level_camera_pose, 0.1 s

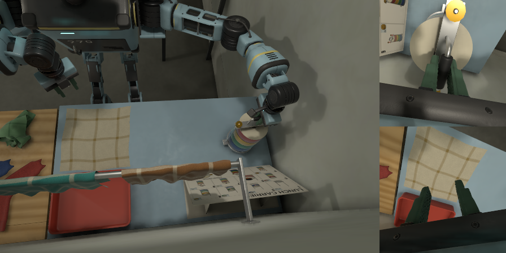R -350 784 427, 1 100 0, 77 0 64, 40. L 354 838 365, -1 100 1, -18 -1 98, 15. Base. Camera 1106, 9 93 36, 99 -10 0
R413696357501600500577500564040 L589710341499600501482499598015 B500500500

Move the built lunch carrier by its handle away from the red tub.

R412696357501600500577500564040 L589709341499600501482499598000
